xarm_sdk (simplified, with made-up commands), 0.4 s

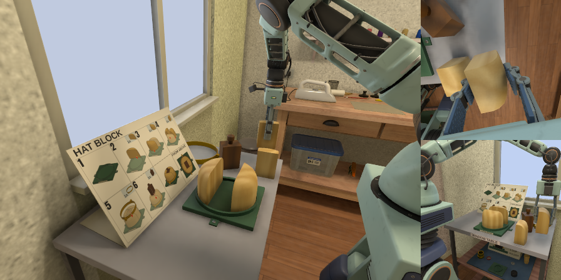R 373 -415 140, 1 0 -100, 22 -98 0, 56. Base. Camera 249 442 496, 36 -83 -43, -91 -41 2
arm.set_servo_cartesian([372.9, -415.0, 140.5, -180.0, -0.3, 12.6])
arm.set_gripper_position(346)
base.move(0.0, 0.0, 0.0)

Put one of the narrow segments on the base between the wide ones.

arm.set_servo_cartesian([375.4, -396.9, 177.6, -179.9, -0.2, 30.4])
arm.set_gripper_position(292)
base.move(-0.1, 0.0, 0.0)
